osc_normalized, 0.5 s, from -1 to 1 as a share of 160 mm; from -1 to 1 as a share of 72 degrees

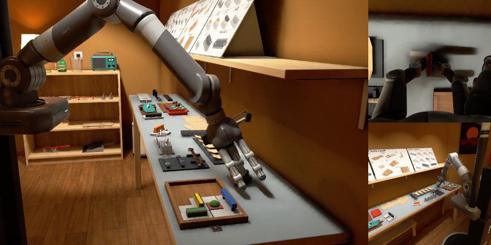R 768 -186 36, 42 5 -91, 14 -99 0, 14, tips 0 -20 176, 30 125 157, 0 17 178, -30 124 157. Base. Camera 552 -1150 419, 5 97 -24, 100 -5 1

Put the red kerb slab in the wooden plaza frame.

[0.000, 0.000, 0.000, 0.000, 0.000, 0.000, 1.00, 0.000, 0.030, -0.019, 0.000, -0.068, 0.054, 0.000, -0.089, -0.029, 0.000, -0.053, 0.049, 0.000, 0.000, 0.000]
